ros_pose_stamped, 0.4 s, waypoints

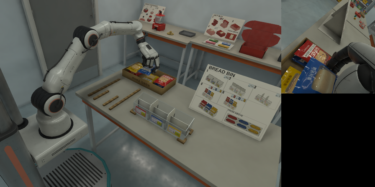R 753 -105 126, -1 0 -100, 0 -100 0, 60, tips 21 22 177, 34 104 178, 9 104 178, -14 57 92, -30 56 83. Base. Camera -212 -718 723, 67 46 -59, 61 -79 7
pose: {position: {x: 0.7525, y: -0.1055, z: 0.1259}, orientation: {x: -1.000, y: -0.001, z: 0.003, w: 0.001}}
gripper: {position: 0.0604}
thumb: {thumb_x: 0.0207, thumb_y: 0.0222, thumb_z: 0.1772}
index: {index_x: 0.0336, index_y: 0.1038, index_z: 0.1783}
middle: {middle_x: 0.0092, middle_y: 0.1041, middle_z: 0.1783}
ring: {ring_x: -0.0138, ring_y: 0.0571, ring_z: 0.0923}
little: {little_x: -0.0302, little_y: 0.0559, little_z: 0.0829}
base: {forward: 0.0000, left: 0.0000, turn_left: 0.000}

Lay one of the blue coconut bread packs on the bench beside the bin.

pose: {position: {x: 0.6629, y: -0.1401, z: 0.1652}, orientation: {x: -1.000, y: 0.000, z: 0.014, w: -0.012}}
gripper: {position: 0.0450}
thumb: {thumb_x: 0.0211, thumb_y: 0.0286, thumb_z: 0.1768}
index: {index_x: 0.0335, index_y: 0.1015, index_z: 0.1780}
middle: {middle_x: 0.0090, middle_y: 0.1008, middle_z: 0.1778}
ring: {ring_x: -0.0138, ring_y: 0.0572, ring_z: 0.0925}
little: {little_x: -0.0299, little_y: 0.0559, little_z: 0.0829}
base: {forward: 0.0000, left: -0.0002, turn_left: 0.000}
